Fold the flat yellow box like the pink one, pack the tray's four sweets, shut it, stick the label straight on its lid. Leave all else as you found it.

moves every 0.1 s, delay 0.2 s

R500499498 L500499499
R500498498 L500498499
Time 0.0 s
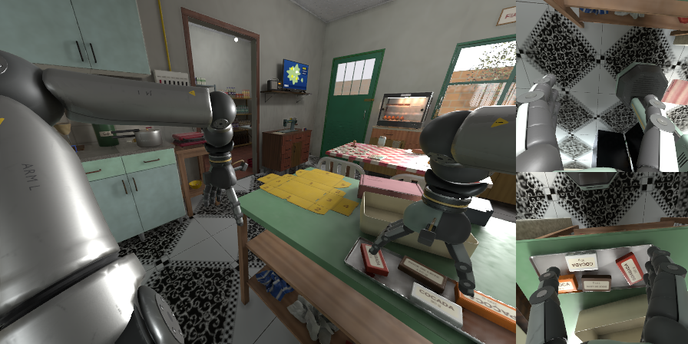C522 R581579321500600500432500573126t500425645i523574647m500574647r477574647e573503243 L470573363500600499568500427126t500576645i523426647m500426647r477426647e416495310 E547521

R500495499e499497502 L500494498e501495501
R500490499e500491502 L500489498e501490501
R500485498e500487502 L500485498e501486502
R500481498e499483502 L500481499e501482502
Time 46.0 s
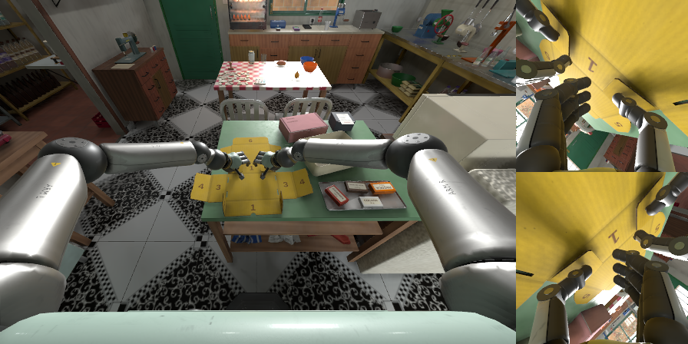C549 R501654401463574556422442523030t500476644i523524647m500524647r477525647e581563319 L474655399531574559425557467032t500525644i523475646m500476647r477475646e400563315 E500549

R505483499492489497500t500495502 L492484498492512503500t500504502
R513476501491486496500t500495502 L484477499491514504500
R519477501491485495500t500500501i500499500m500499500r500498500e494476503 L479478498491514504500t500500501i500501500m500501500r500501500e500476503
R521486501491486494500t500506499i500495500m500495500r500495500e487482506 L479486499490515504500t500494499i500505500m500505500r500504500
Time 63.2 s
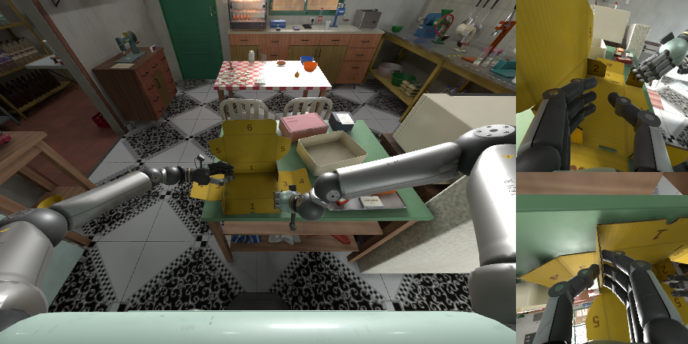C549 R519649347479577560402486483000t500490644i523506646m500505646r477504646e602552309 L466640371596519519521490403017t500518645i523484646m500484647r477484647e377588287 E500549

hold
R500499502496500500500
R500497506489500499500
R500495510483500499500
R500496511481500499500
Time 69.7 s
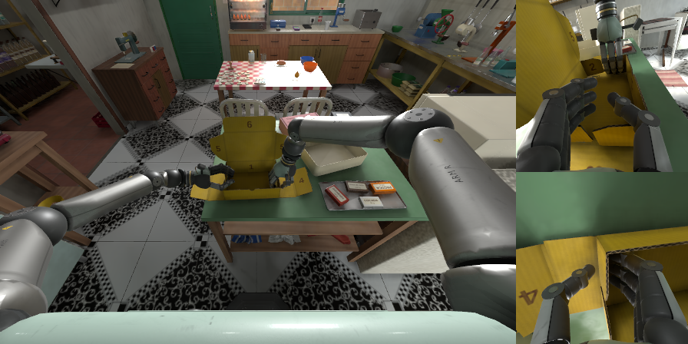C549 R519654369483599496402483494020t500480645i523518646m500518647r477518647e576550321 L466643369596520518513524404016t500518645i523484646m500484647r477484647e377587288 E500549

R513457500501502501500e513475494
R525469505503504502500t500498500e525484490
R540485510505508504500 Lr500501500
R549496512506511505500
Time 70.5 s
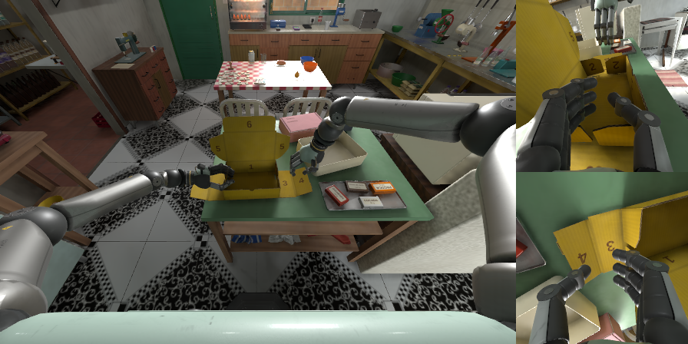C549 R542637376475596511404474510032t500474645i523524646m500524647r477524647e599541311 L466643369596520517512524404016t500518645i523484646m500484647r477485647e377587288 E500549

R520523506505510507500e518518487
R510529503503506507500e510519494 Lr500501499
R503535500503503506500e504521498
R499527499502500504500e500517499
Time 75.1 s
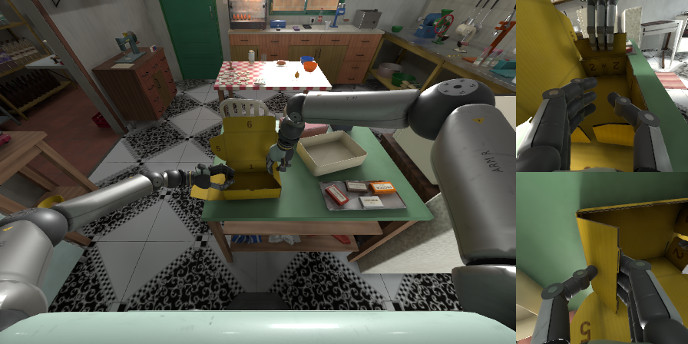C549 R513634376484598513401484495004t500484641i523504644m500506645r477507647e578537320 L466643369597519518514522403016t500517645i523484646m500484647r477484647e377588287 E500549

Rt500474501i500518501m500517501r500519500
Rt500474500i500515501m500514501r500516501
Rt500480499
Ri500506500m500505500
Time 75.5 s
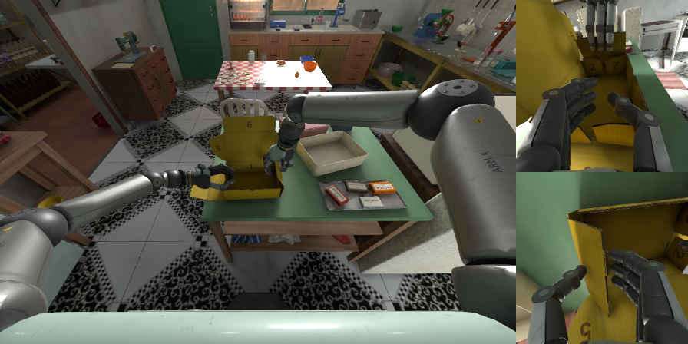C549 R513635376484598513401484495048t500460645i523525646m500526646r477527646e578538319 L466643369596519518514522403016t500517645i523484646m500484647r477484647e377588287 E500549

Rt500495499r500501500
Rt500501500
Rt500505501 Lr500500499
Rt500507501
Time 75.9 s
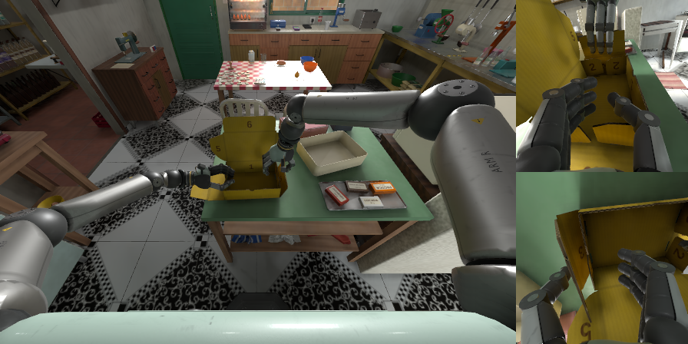C549 R513635376484598513401484495070t500445644i523532647m500532647r477533647e578538319 L466643369597519518514522403016t500517645i523484646m500484647r477484647e377588287 E500549

Rt500509501
Rt500510501
Rt500510501 Lt500501500
Rt500509500 Lr500499501
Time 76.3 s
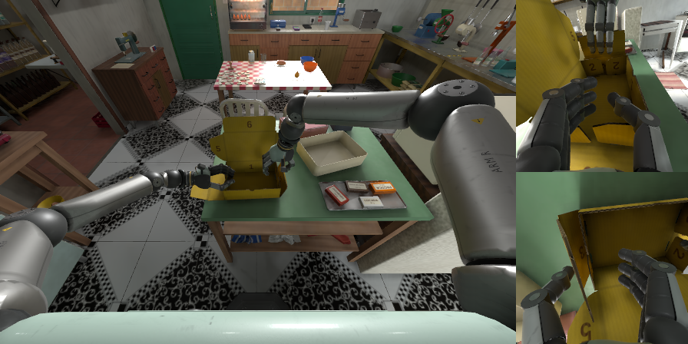C549 R513635376484598513401484495065t500449644i523533647m500533647r477533647e578538319 L466643369596519518514522403016t500517645i523484646m500484647r477485646e377588287 E500549

Rt500507500
Rt500506500
hold
hold
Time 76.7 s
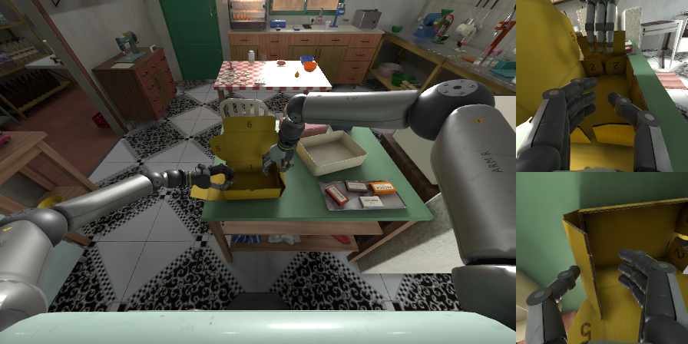C549 R513635376484598513401484495056t500459645i523533647m500533647r477533647e578538319 L466643369596519518514522403017t500518645i523484646m500484647r477484647e377588287 E500549

Rt500502500 Lt500499500
Rt500501500
hold
Rt500499500
R504498500500500501500
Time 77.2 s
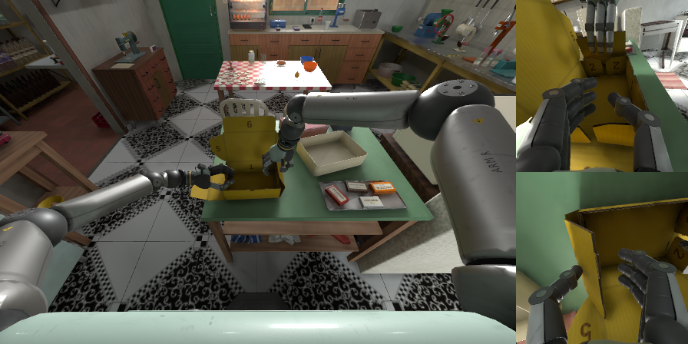C549 R513635376484598513401484495054t500461645i523533647m500533647r477533647e578538319 L466643369596519518514522403016t500518645i523484646m500484647r477484647e377588287 E500549

R521492502500500508500e528499491
R541487504500500515500t500499500e556500479
R553487505501501518500t500499500
R555490504501501518500
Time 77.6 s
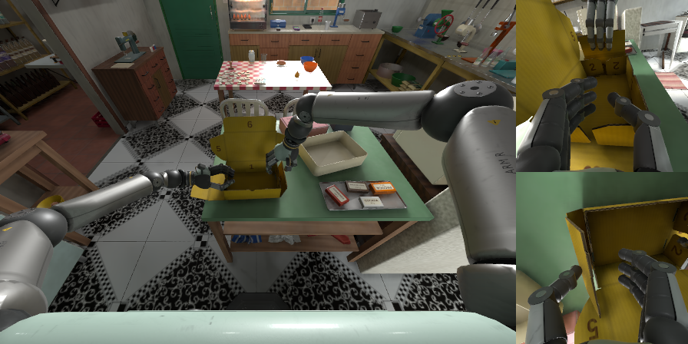C549 R522632377473595513404474495055t500460645i523533647m500533647r477533647e591537315 L467643369597519518514522403016t500518645i523484646m500484647r477484647e378588287 E500549

R555496505501501516500
R553502506502501513500t500501500
R549508505502501511500
R544513505502502510500t500502500e520515484
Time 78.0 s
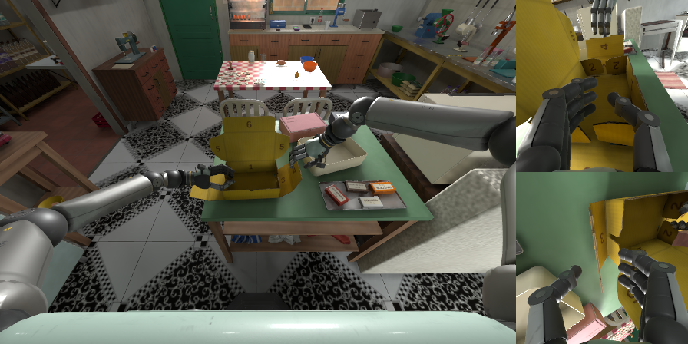C549 R541630379454587515411454496055t500460645i523533647m500533647r477533647e608542305 L466643369596519518514522403016t500517645i523484646m500484647r477484647e376588287 E500549

R528527503502502507500t500503500e508518492
R511539502502502504500t500503500e500522501
R496542501502501501500t500503500
R485535501502501500500t500503500 Lr500501500
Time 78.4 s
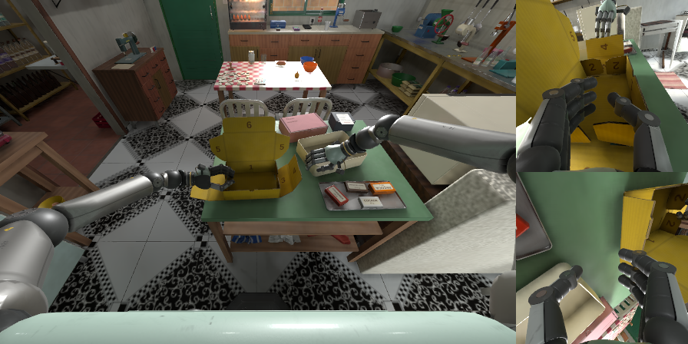C549 R557639381443580519418443496053t500461645i523533647m500533647r477533647e617549298 L466643369597519518513522403016t500517645i523484646m500484647r477484647e377588288 E500549

R473520500502502500500t500503500
R465503500503502500500
R464489499503502500500
R466481499503502500500
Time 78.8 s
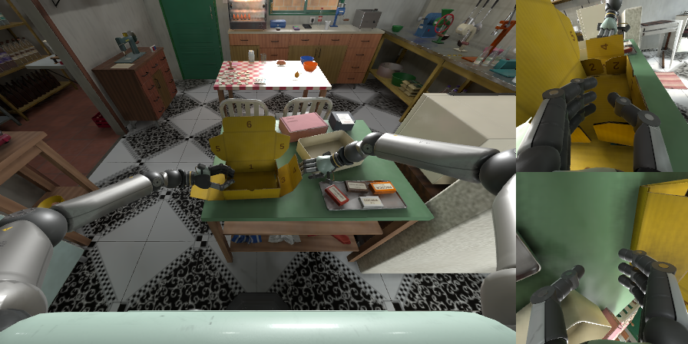C549 R547650382443579523419442496050t500464645i523533647m500533647r477533647e613557300 L466643369596519518514522403016t500517645i523484646m500484647r477485647e376588287 E500549

R465479500504503500500
R464482501505503500500i500501500e492494508
R462487501505504500500
R462492501506504500500 Lr500499500
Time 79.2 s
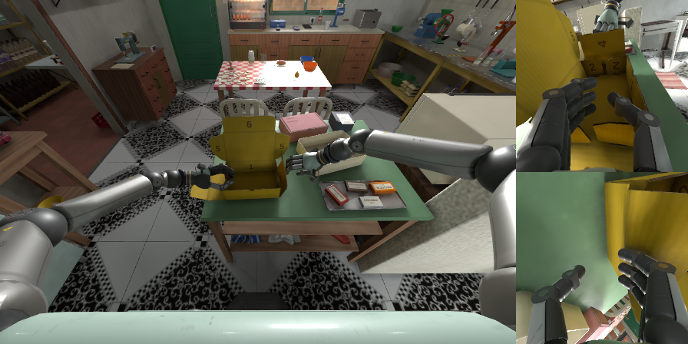C549 R534643382444578529418442496050t500465645i523532646m500533647r477533647e613556301 L466643369596519518514522403016t500517645i523484646m500484647r477485647e377588287 E500549

R466497500506504499500i500503501
R471502498506503497500i500510503
R475506498507503493500i500513504
R483507499507504490500i500510502
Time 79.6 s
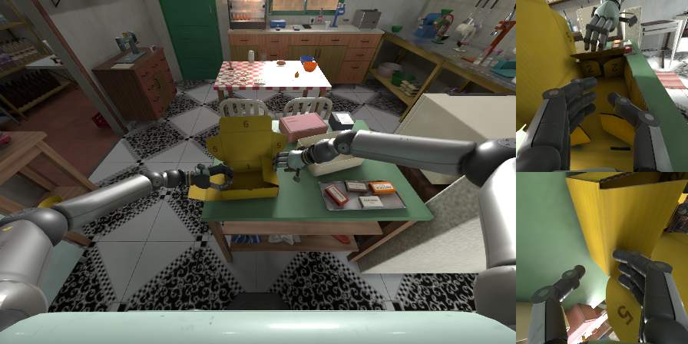C549 R518640383447575540417444496050t500465645i523528645m500533647r477533647e607556306 L466643369597519518513522403016t500517645i523484646m500484647r477483647e377588288 E500549

R490507500508504487500i500506501 Lr500501500
R495506499509504485500t500502500i500502500m500498500r500498500e480495513 Lt500501500
R498505499510504486500t500505500i500500499m500495500r500495500e481494512
R500505499509503489500t500505500i500500499
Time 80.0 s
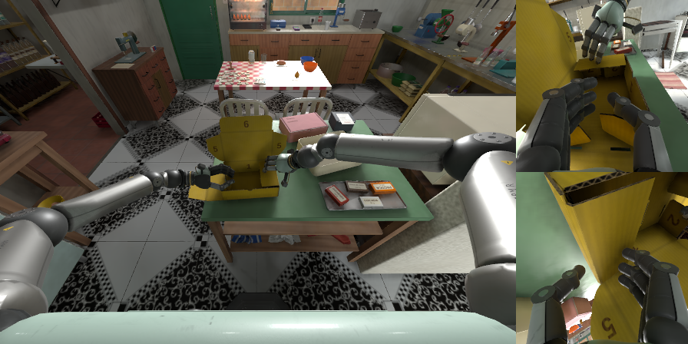C549 R513643383463578551408460495049t500465645i523539647m500533647r477533647e600556311 L466644369597519518513522403016t500517645i523484646m500484647r477484647e377588287 E500549

R502507499508503492500t500505500m500495500r500495500
R502506499508503494500t500501500m500499500r500499500
R503507499508502495500t500505499i500496500m500498500r500498500
R503506500508502495500m500499499
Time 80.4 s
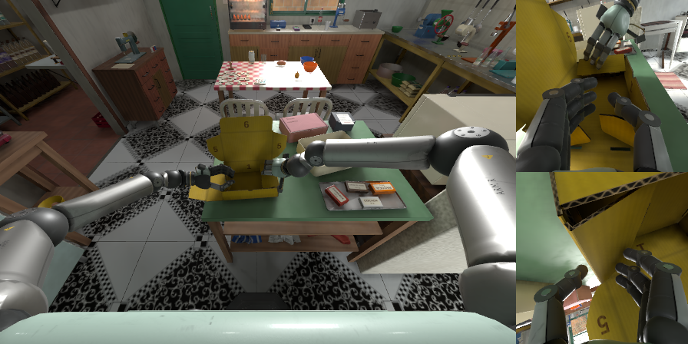C549 R513645383476574563404473495040t500470645i523540646m500527647r477527647e596556313 L466644369597519518513522403017t500518645i523484646m500484647r477484647e377588288 E500549

R503506500507502496500t500506498i500495500m500497499r500497499 Lt500499500
R503507500506501497500t500505499i500495500m500497499r500497499 Lr500501500
R504508501506501497500m500497500
R505508502505501498500i500497500r500498500 Lr500502499
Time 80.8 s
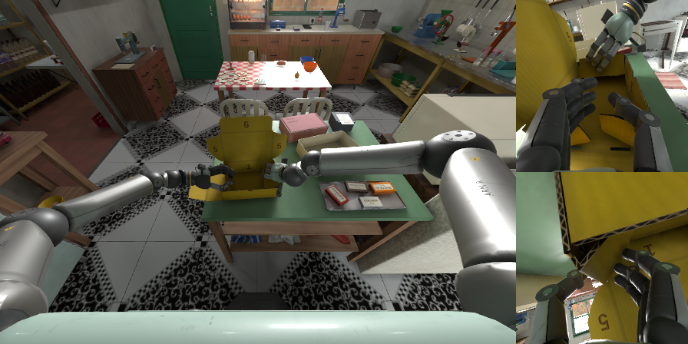C549 R514647383481569570402478495034t500474644i523537646m500526646r477526646e595558314 L466644369597519518513522403017t500518645i523484646m500484647r477484647e377588288 E500549

R505509502505501498500t500502500i500497500m500497500r500498500
R505508502504501498500t500503500i500497500r500497500
R504508502504501498500t500504499i500497500m500496500r500497500
R504509501504501498500t500504499i500497500m500495500
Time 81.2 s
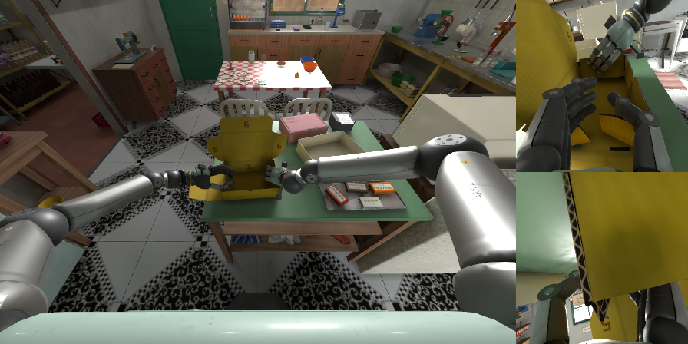C549 R516650384484564575402482494030t500477644i523533646m500525646r477523646e593561314 L466644369597519518513522403016t500518645i523484646m500484647r477485646e377588288 E500549

R504510501503501497500t500504499i500497500m500494500r500498500
R504510500503501497500t500504499i500497500r500497500
R504509500503501495500t500505499i500495499m500491499r500495499
R503510500503501492500t500506499i500495499m500491499r500494499 Lr500500501
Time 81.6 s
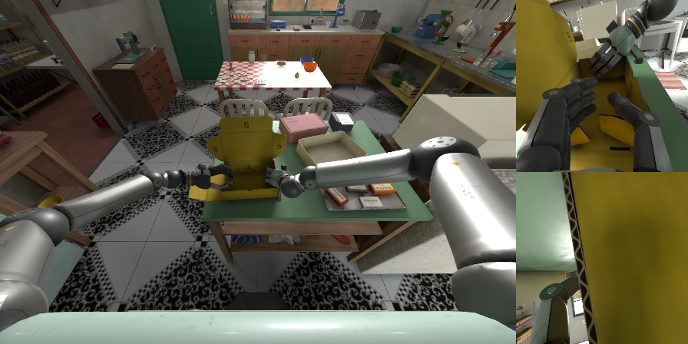C549 R516652384486560579401484495026t500481643i523531646m500525646r477522646e592562315 L466644369597519518513522403016t500517645i523484646m500484647r477485646e377588288 E500549

R503511500504501491500t500506498i500495499m500491498r500493498e485506506
R503510500505501492500t500506498i500496499m500491498r500493498e483505506
R503509500504500495500t500506499i500495500m500492499r500493499
R503507499502500498500t500506499i500496500m500493499r500492499
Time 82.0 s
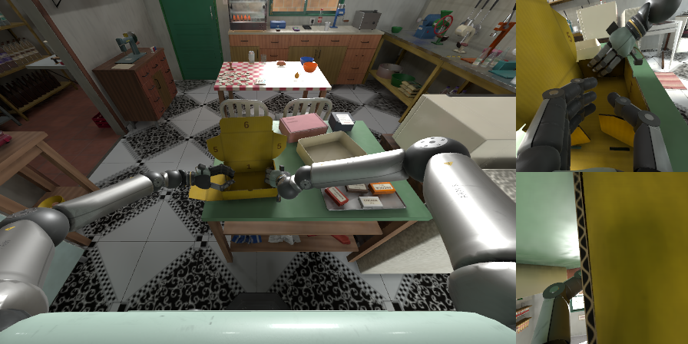C549 R516652385492560580400494495014t500487642i523525645m500519645r477519646e589563316 L466644369597519518513522403016t500517645i523484646m500484647r477484647e378588288 E500549

R503506500502501499500t500506499i500496500m500493499r500492499
R503504500501501500500t500506498i500495499m500491498r500490498 Lr500500499
R504503500500500500500t500506497i500495499m500490497r500489497
R504502500500500500500t500507497i500495499m500489497r500488497
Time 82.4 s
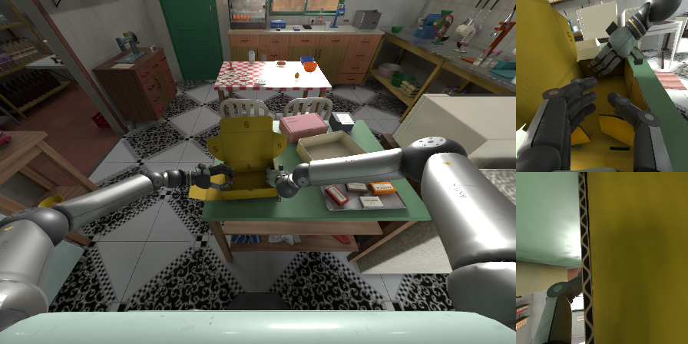C549 R516652384494562578400497495006t500493641i523521645m500516646r477517646e589564316 L467644369597519518513521403016t500517645i523484646m500484647r477484647e377588288 E500549

R504501500499501500500t500508497m500489497
Rt500509496i500497499
R504501501499501500500t500511495i500497499m500488496r500488496
Ri500496500r500487496 Lt500501500
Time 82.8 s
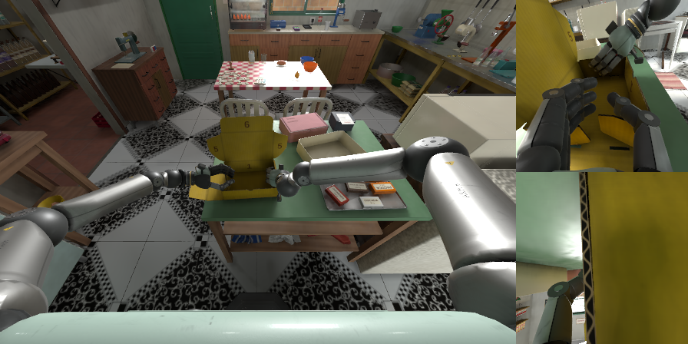C549 R517652384493563577400496494004t500493641i523516644m500515646r477515646e589563316 L467643369597519518514521403016t500517645i523484646m500484647r477484646e377588288 E500549

Rt500512494i500496499m500487495
Rt500513493m500486495r500486495
Rt500514493
R503501501t500512494
R502502501501501498500t500508496i500499500m500489496r500489496
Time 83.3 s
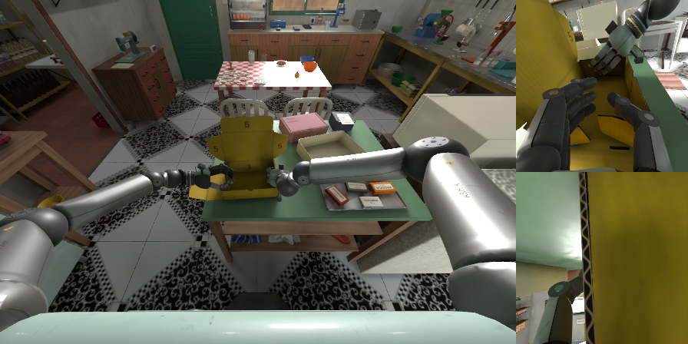C549 R517652384493563577400496494003t500493641i523515644m500514646r477515646e589563316 L467643369597519518514522403016t500517645i523484646m500484647r477484646e377588288 E500549

R500502500502501495500t500506497i500501500m500491497r500490497 Lr500500501
R498503500502500494500t500504499i500502501m500492498r500492498
R497504500502500495500t500502499i500502501m500493498r500493498
R498505500503501495500t500502500i500502501m500494499r500495499 Lt500502500
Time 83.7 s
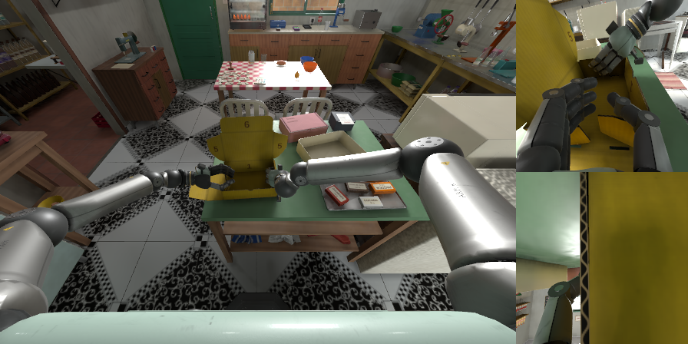C549 R516652384496562578400501494004t500492641i523516644m500514646r477514646e587564316 L466643369597519518514522403016t500517645i523484646m500484647r477484647e377588288 E500549

R499506500504502495500m500495498r500496499
R499507500505502495500t500502499i500502500r500497499
R499509500506501495500t500502499m500495498 Lr500501499
R498510500506502495500t500501500r500496499
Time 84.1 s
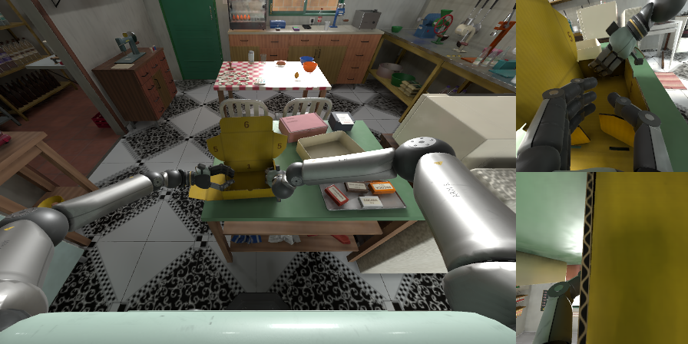C549 R516652384500561580401509493006t500491642i523518645m500515647r477514647e584565318 L466644369597519518513522403016t500518645i523484646m500484647r477484647e377588288 E500549

R498510500506502496500
R498511499507502496500r500496499
R498511500508502496500t500501500
Lr500499500
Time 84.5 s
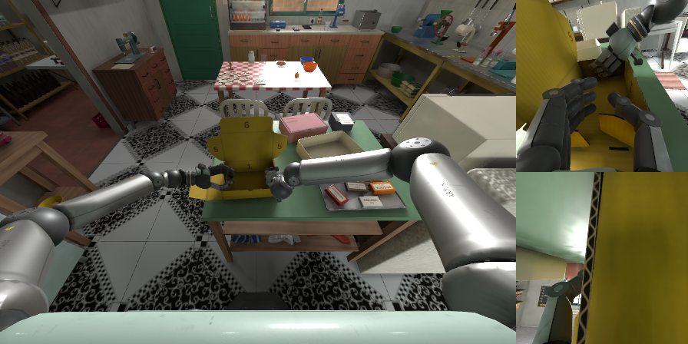C549 R516652384502560580401514492006t500491643i523519645m500515647r477513646e583566318 L466644369597519518513522403016t500518645i523484646m500484647r477485646e377588288 E500549

Rt500501500 Lt500501501
Rm500494499
R499511499
hold
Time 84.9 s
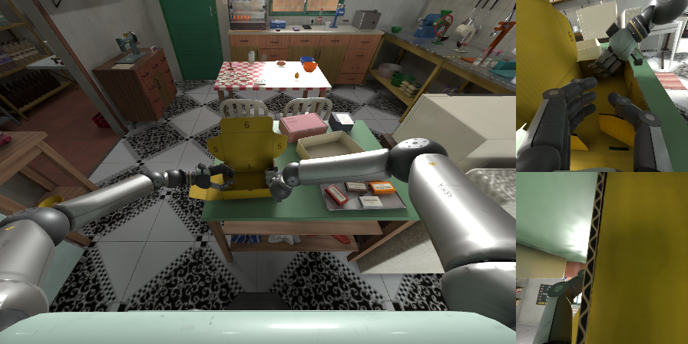C549 R516652384502560580402516491007t500490643i523519645m500515647r477512646e582566318 L466644370597519518513521403017t500518645i523484646m500484647r477484646e377588289 E500549

hold
Lt500500499
Rt500504499i500498500m500493498r500496499 L500502499t500501500i500499500m500499500r500499500
R499510500506503503500t500511495i500494499m500489496r500492497 L498497499t500506500i500495500m500495500r500495500
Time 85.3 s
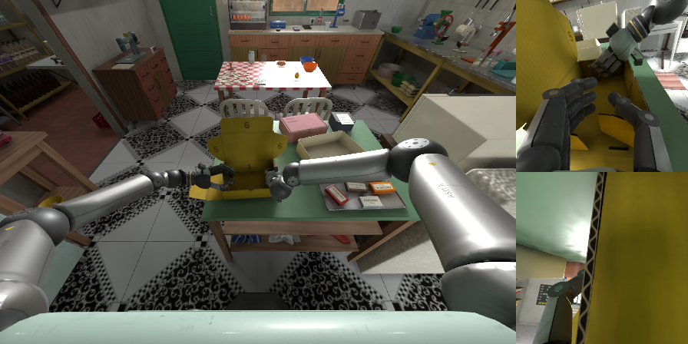C549 R516652384502560580402515491007t500490643i523519645m500515647r477512646e583566318 L466644369597519518513521403017t500518645i523484646m500484647r477484646e377588288 E500549

R499509500504503506500t500518490i500490497m500485494r500487495 L497490500502501501500t500511500i500492500m500492500r500492500
R499508500503503508500t500518490 L497484500505503506500t500512500e493481504
R500507500502503508500t500519490i500492497m500485494r500487495 L496483500509506511500t500505500e493472508
R500506500501503509500 L489486501511507513500t500501500i500498500e494471510
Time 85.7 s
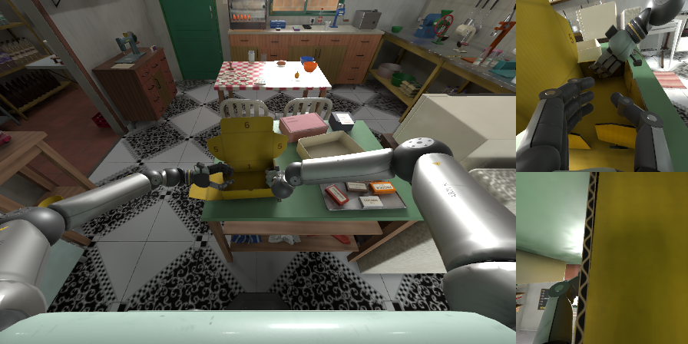C549 R516653384499561579401509492004t500491643i523515645m500513646r477512646e584565318 L466641369596521517512523404028t500524645i523479646m500479647r477479646e376587288 E500549

R500505500500502509500i500494498 L483490502510507514500
Ri500495498r500485494 L478491503510507514500
L477493503510507514500t500499500
L475493504510507515500
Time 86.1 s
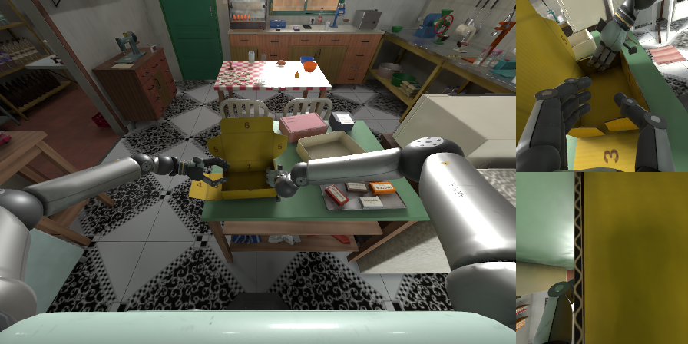C549 R516653384494562578400497494003t500491643i523513644m500512646r477513647e588564316 L459636370591539511494540409034t500527645i523476647m500476647r477476646e372572291 E500549

L476494504510507514500
Ri500497499m500486495 L477494504510508514500
L476494503510508515500
L477495502510507515500
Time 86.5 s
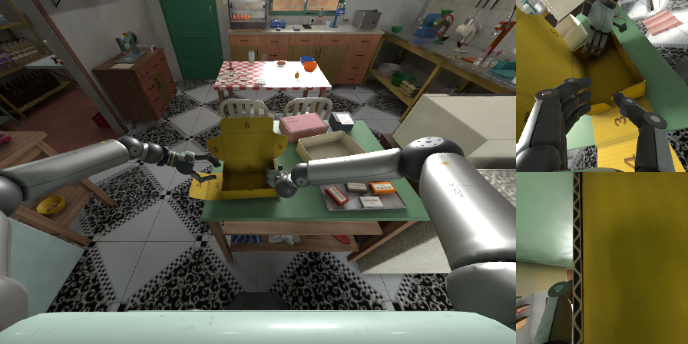C549 R516653384494562578400497495003t500491643i523513644m500512646r477513647e588564316 L449634371584554510478550416033t500527645i523476647m500476647r477476646e371564292 E500549

L477498502511507515500
L477502501510507514500
L478504500510507514500e499483501
L478507500510507514500
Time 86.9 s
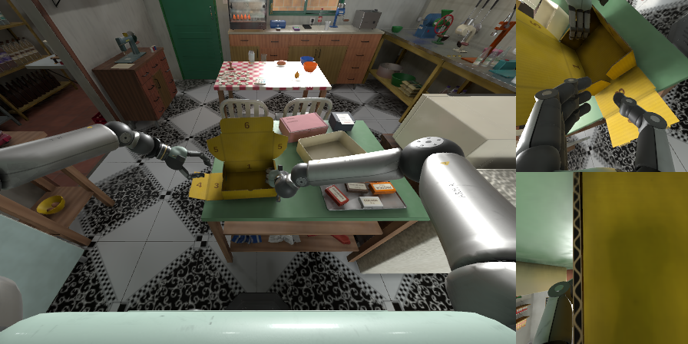C549 R516653384494562578400498495003t500491643i523513644m500512647r477513647e588564316 L436633372570570511455556430033t500527645i523476647m500476647r477476646e370554292 E500549

L479508500510507514500
L479510499510507514500
L481511499510507515500
L487515498510506515500
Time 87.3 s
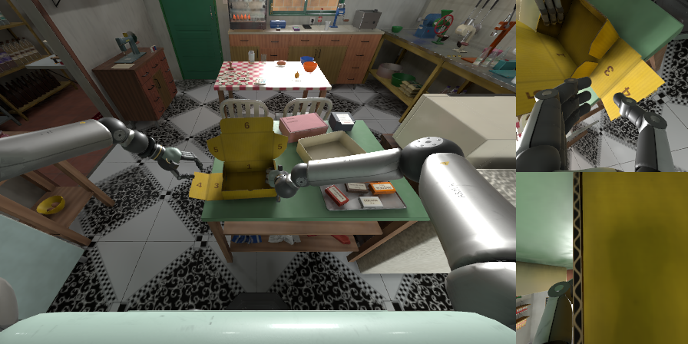C549 R516653384494562578400498495003t500491643i523513644m500512647r477513647e588564316 L428636372557580516439555443033t500527645i523476647m500476647r477476646e369549291 E500549

L494518499510506514500
L499522499510507514500
L503524499510507513500
L505525499506504508500
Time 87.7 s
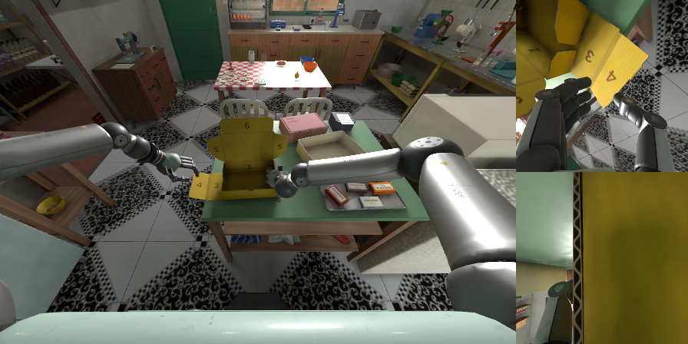C549 R516653384494562578400497495003t500491643i523513644m500512647r477513647e588564316 L422644372541588523423548457033t500527645i523476647m500476647r477476646e368548290 E500549

L504523500502501503500
L502515500
hold
hold
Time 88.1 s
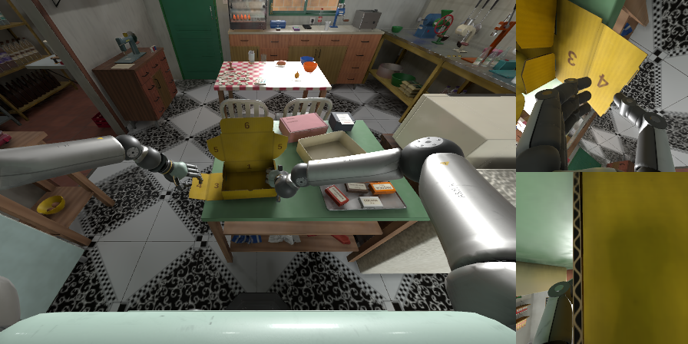C549 R516653384494562578400497495003t500491643i523513644m500512647r477513647e588564316 L423654372533590528416542465034t500527645i523476647m500476647r477476646e370551292 E500549

Lt500498499
L501499500e502496503
Re496500502 L495500500500499499500t500497499e500498500
L490501499500498500500
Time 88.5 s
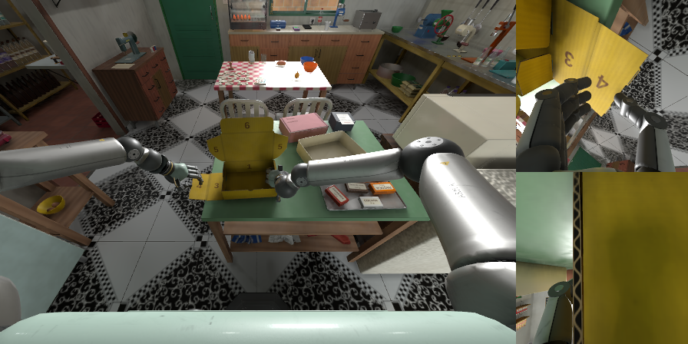C549 R516653384494562578400498495003t500491643i523513644m500512647r477513647e588564316 L423655372533590528416542465034t500527645i523476647m500476647r477476646e371551293 E500549

L492505499500498500500
L497509499t500500501
Lt500501500
Ri500498499m500486494r500484493 L501501500
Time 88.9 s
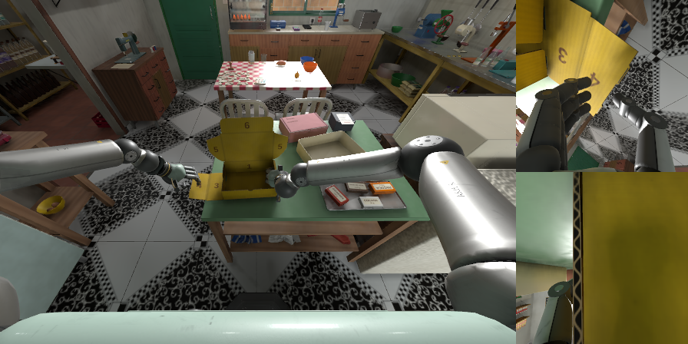C549 R516653384494562578400498495003t500491643i523513644m500512647r477513647e587563317 L420657372533590529417542463032t500525645i523476647m500476647r477476646e370552292 E500549

hold
hold
L507501499502503495500t500499500i500502500m500502500r500501500
L514500499503507491500t500496500i500505500m500506500r500505500
L517498498502510493500
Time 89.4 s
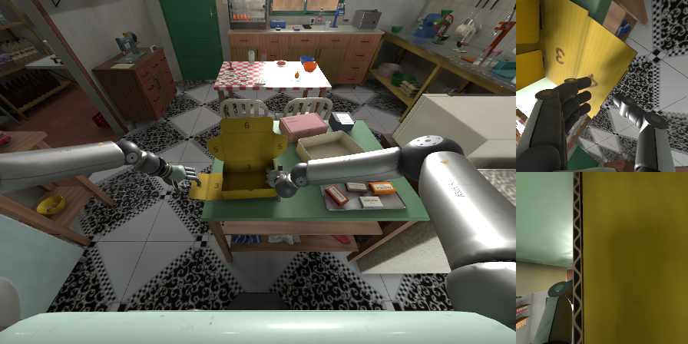C549 R516653384494562578400497495003t500491643i523513644m500512647r477513647e587563317 L420657372534589529417543464033t500526645i523476647m500476647r477476646e369553291 E500549

L520494499501512498500t500496500i500505500m500506500r500505500
L522493500500512500500t500496500i500505500m500506500r500505500
L520492500500511501500t500501500i500505500m500506500r500505500
L511493500500509502500i500505500m500506500r500505500
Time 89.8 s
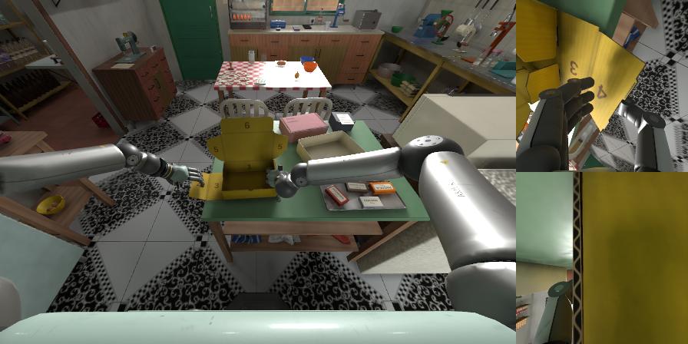C549 R516653384494562578400498495003t500491643i523513644m500512647r477513647e587563317 L428656371545586525416551478023t500523645i523481647m500482647r477481646e372554294 E500549

L504494499500506502500i500505500m500506499r500505500
L500495499499504501500i500505500m500506500r500505500
L499495499499504501500i500505500m500506500r500505500
L499495500500505502500i500505500m500505500r500505500
